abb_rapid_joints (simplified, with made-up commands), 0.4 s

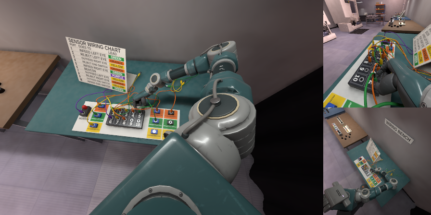R joints 53 65 -94 98 136 -31 -41, 400 -146 66, -38 48 -79, 77 63 1, 1, tips 16 35 124, 16 58 125, 7 45 63, -10 43 56, -22 42 51. Torso joints 854. Base. Head -44 64. Camera 97 -48 694, 31 -30 -90, -70 -72 0
MoveAbsJ [53.0,65.2,-93.6,97.5,136.5,-30.7,-41.4], v10, fine, tool0;
g_MoveTo 1.4;
Set_thumb [16.1,34.9,123.9];
Set_index [16.4,57.8,124.9];
Set_middle [6.9,44.6,62.6];
Set_ring [-10.1,43.3,55.7];
Set_little [-21.8,41.9,50.7];
Set_torso [854.0];
Set_base [0.0,0.0,0.0];
Set_head [-44.1,63.9];

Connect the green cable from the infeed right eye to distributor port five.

MoveAbsJ [53.6,65.6,-93.9,98.5,135.6,-30.6,-40.1], v10, fine, tool0;
g_MoveTo 0.0;
Set_thumb [17.9,56.8,115.4];
Set_index [19.7,36.3,115.4];
Set_middle [6.9,44.7,62.6];
Set_ring [-10.3,42.7,56.0];
Set_little [-21.5,41.9,50.7];
Set_base [0.0,0.1,0.0];
Set_head [-44.0,63.8];
